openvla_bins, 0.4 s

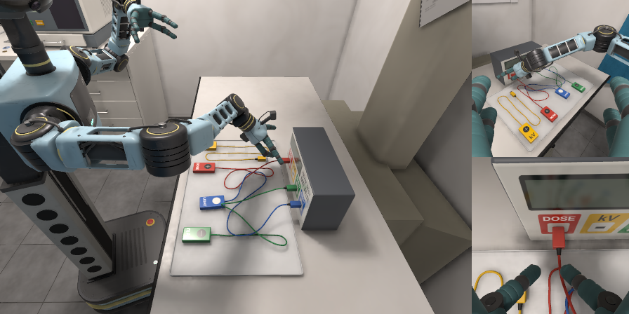R 136 -31 850, 69 53 50, 1 68 -74, 112, tips 19 -92 115, 19 92 115, -19 18 131, -19 -18 131. L -261 -407 796, 62 71 -34, -73 37 -57, 112, tips 19 66 131, 19 -66 131, -19 -66 131, -19 66 131. Base. Camera 1457, 1 -74 -67

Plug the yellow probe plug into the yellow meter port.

100 124 163 128 128 128 255 128 128 128 128 128 128 128 128 128 128 128 128 128 128 128 128 128 128 255 128 128 128 128 128 128 128 128 128 128 128 128 128 128 128
